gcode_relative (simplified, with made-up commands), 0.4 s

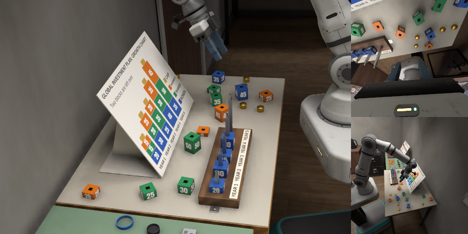R 405 -178 220, -44 24 -86, -46 -89 -1, 46. Base. Camera 594 1162 861, -2 -84 -54, -99 8 -8

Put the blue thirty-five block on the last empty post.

G91 G1 X-9.3 Y-103.4 Z-46.9 A0.4 B0.2 C-3.8 S46.3
